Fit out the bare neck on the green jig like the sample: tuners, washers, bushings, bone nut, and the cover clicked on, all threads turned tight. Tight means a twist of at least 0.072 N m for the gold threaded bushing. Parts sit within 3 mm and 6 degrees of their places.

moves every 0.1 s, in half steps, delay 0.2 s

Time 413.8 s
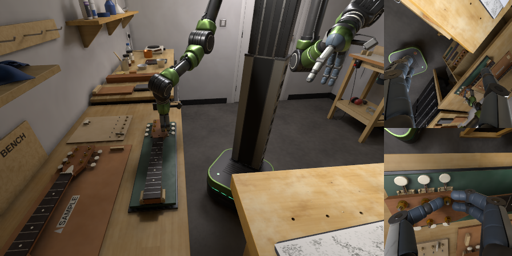C534 R468627435506599486537485408012t500485629i512513631m488514630e513543498 L601553393477596483423471443126t500575645i512426647m488426647e631561479

R495498512500340502500
R493498510500340502500
R492498507500340504500
R490498503500342504500
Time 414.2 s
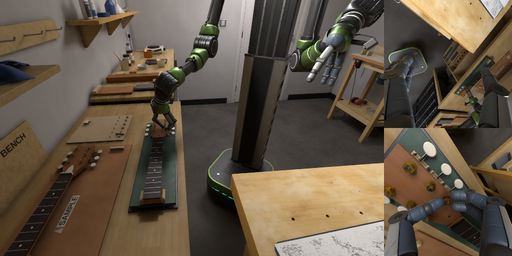C534 R467627436514599494590484460012t500485629i512513631m488514630e517548504 L601553393477596483423471443126t500575645i512426647m488426647e631561478

R490498501498348504500
R490500499498370504500
R492502499498398504500t500504500i500496500m500496500
R494500500498436502500t500505500i500495500
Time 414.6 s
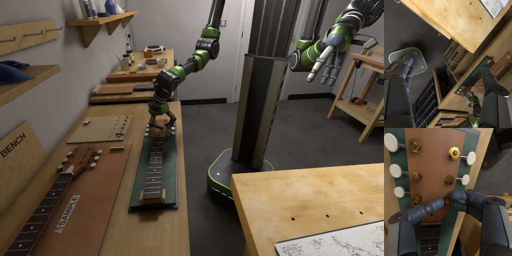C534 R466627436513599507586485549012t500485629i512513631m488514630e520552513 L601553393477596483423471443126t500575645i512426647m488426647e631561478

Rt500505500i500495500m500495500
Rt500505500i500495500m500495500
R502500502500502500500t500501500i500497500m500500501
R502500504500530500500t500502498i500499498m500498498
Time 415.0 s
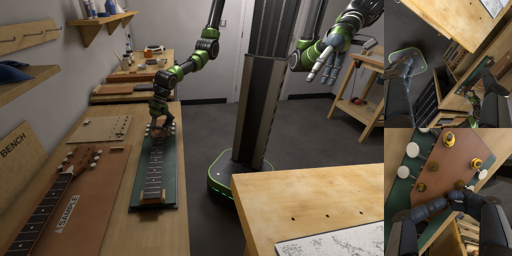C534 R465627436510599510569486571003t500489630i512509631m488511631e520553514 L601553393477596483423471443126t500575645i512426647m488426647e631561478

R504500506500562500500t500503497i500499498m500497497
R506500506500598500500t500502498i500500499
R508500506500624500500t500503499i500499500m500496498
R508500504500640500500
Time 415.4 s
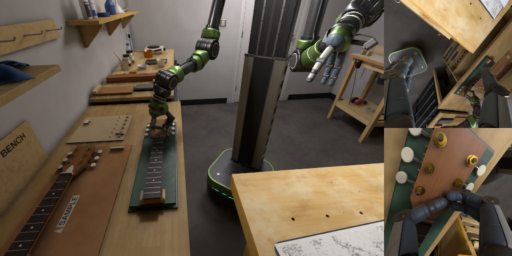C534 R465627436512599508581486557001t500490628i512506629m488511631e520553513 L601553393477596483423471443126t500575645i512426647m488426647e631561478

R508500502500646502500t500504499i500498500m500495498
R508500501502648502500t500505498i500498499m500495497
R508500501502642502500m500494497
R506500500502604500500t500505497i500498499m500493496
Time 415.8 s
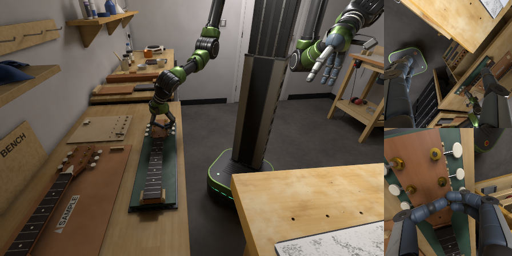C534 R467627436514599496596485478000t500491629i512505629m488511631e519550508 L601553394477596483423471443126t500575645i512426647m488426647e631561478

R502498500502560500500
R500498502502526500500t500505497
Rt500504498
Rt500502500i500502501m500494497
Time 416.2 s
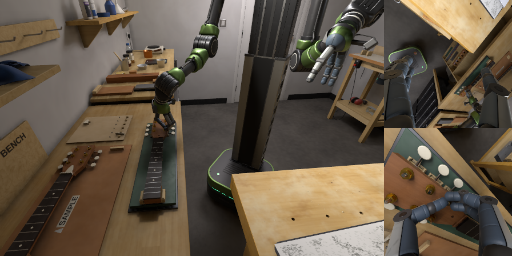C534 R467627436511599491578486439000t500491629i512503628m488511631e517547503 L601553393477596483423471443126t500575645i512426647m488426647e631561478

hold
hold
R504500500500544500500
R504500498500590500500t500501500m500495497
R504500496500628500500
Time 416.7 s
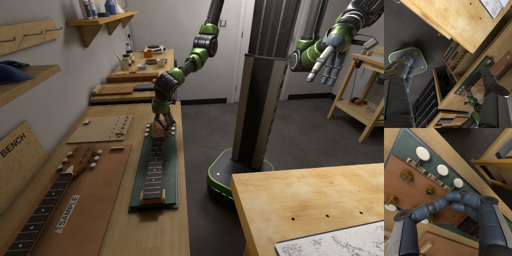C534 R467627436511599491576486436000t500491629i512505629m488511631e516547502 L601553393477596483423471443126t500575645i512426647m488426647e631561478

R504500494500642498500t500502499m500494496
R502500494500646498500
R500500496500648498500t500503498i500499499m500493496
R498500496500650498500t500504498
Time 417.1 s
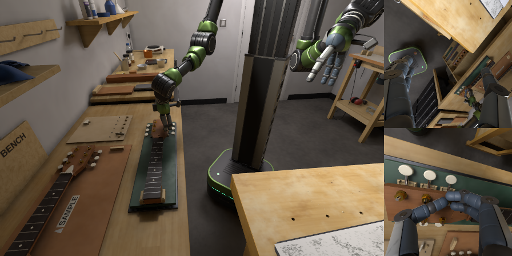C534 R468627435503599486522485403000t500491629i512505629m488511631e511541496 L601553393477596483423471443126t500575645i512426647m488426647e631561478

R496500498502650498500t500505498i500498499m500492495
R494500498500650498500
R494500500500650498500
R492500499500650498500m500491495
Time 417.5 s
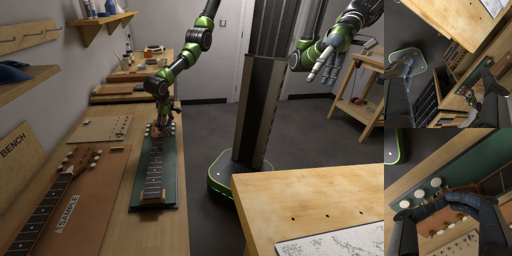C534 R468627434492599488445485418000t500491629i512504628m488511631e506537493 L601553393477596483423471443126t500575645i512426647m488426647e631561478

R492500501500650498500
R492500503498650498500
R492500505498652498500
R494500508498652498500
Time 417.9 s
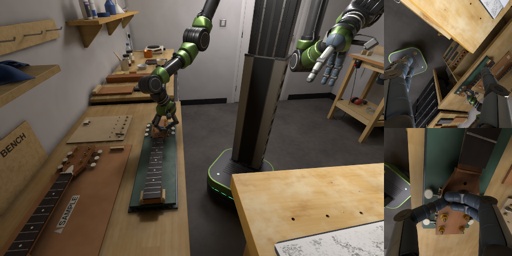C534 R466627433485599498403485483000t500491629i512503628m488511631e505540497 L601553393477596483423471443126t500575645i512426647m488426647e631561478

R494500508498652498500
R495500510498650500500
R497502510498650500500
R499502512498648502500
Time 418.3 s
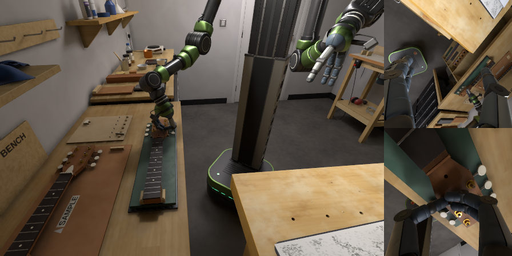C534 R465627434489599510421485560000t500491629i512503628m488511631e509546505 L601553393477596483423471443126t500575645i512426647m488426647e631561478

R499502512498642502500
R501500510496622502500
R503500508496598502500t500504499m500493496
R504500506498562502500t500501500m500498499
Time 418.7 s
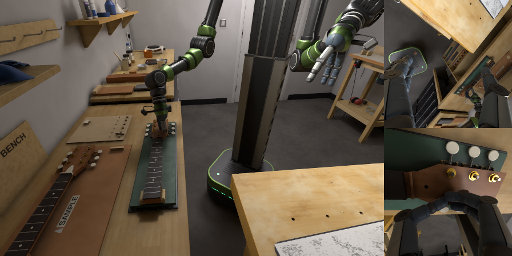C534 R464627435498599515479485597000t500491629i512503628m488511631e514550510 L601553393477596483423471443126t500575645i512426647m488426647e631561478

R502500504498528502500t500499500i500501500m500501500
R502500502500480502500t500498499i500503500m500503500
R502498500500436502500t500497499i500504500m500505500
R502496498500394502500t500496500i500505500m500505500
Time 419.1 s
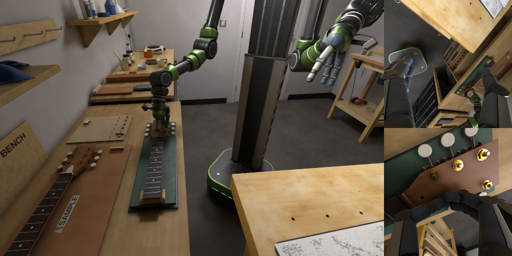C534 R465627435504599513521486597000t500490629i512503628m488511631e517552513 L601553393477596483423471443126t500575645i512426647m488426647e631561478

R502496494500366500500t500496500m500502500
R502498492498348500500
R503496490498342498500t500498500
R506496492498340498500t500500501i500504502m500499500
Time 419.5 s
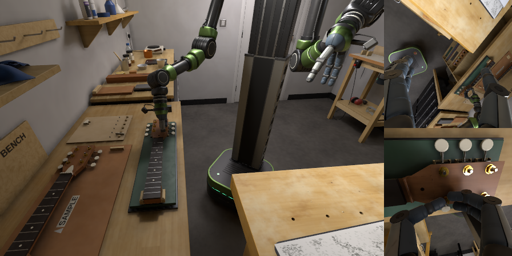C534 R465627436496599515476485596008t500486629i512508628m488515631e515550511 L601553393477596483423471443126t500575645i512426647m488426647e631561478

R508496495498340498500i500504502
R510498499498338498500i500504502
R510496501498338498500m500499499
R512496503500340498500
